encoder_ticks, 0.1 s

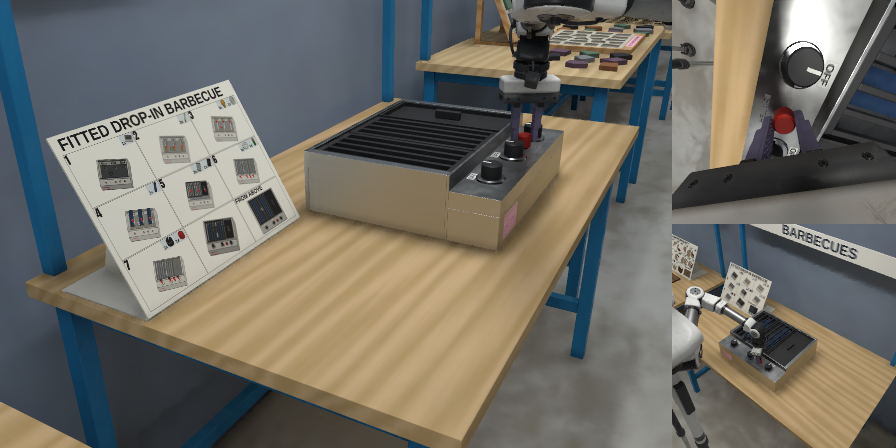R joints -52 101 102 130 89 74 163, 599 -71 127, 0 1 -100, 86 51 0, 29. Torso joints 670. Base. Camera 257 1268 543, 47 -78 -42, -86 -51 -2
1462,3199,3213,3524,3061,2887,3898,29,670,0,0,2048

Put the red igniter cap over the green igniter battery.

1463,3197,3217,3525,3065,2885,3927,44,670,0,0,2048
